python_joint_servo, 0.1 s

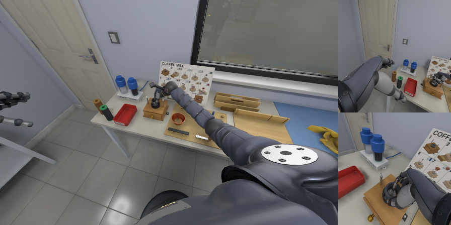R joints 41 21 -28 72 31 -59 42, 709 -183 122, 11 41 -91, 97 -25 0, 32, tips 14 14 124, 15 77 125, 6 45 62, -10 43 56, -22 42 50. L joints 21 55 9 115 79 -62 39, 542 296 401, 28 -70 -65, -95 -12 -28, 96, tips 15 12 123, 21 -106 124, 4 -106 125, -13 -107 122, -28 -104 102. Torso joints 784. Base. Head -24 49. Camera 122 -32 672, 60 -27 -75, -41 -91 0
right.servo_j([0.723, 0.368, -0.490, 1.254, 0.548, -1.027, 0.726])
right.gripper.move(0.032)
right.move_thumb(0.014, 0.014, 0.124)
right.move_index(0.015, 0.077, 0.125)
right.move_middle(0.006, 0.045, 0.062)
right.move_ring(-0.010, 0.043, 0.056)
right.move_little(-0.022, 0.042, 0.050)
left.servo_j([0.362, 0.952, 0.149, 2.000, 1.376, -1.079, 0.678])
left.gripper.move(0.096)
left.move_thumb(0.015, 0.012, 0.123)
left.move_index(0.021, -0.106, 0.124)
left.move_middle(0.004, -0.106, 0.125)
left.move_ring(-0.013, -0.107, 0.122)
left.move_little(-0.028, -0.104, 0.102)
torso.move(0.784)
base.move(0.000, 0.000, 0.000)
head.move(-0.418, 0.853)

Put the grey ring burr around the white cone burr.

right.servo_j([0.719, 0.371, -0.491, 1.245, 0.567, -1.015, 0.700])
right.gripper.move(0.016)
right.move_thumb(0.015, 0.029, 0.122)
right.move_index(0.016, 0.062, 0.123)
right.move_middle(0.006, 0.045, 0.063)
right.move_little(-0.022, 0.042, 0.051)
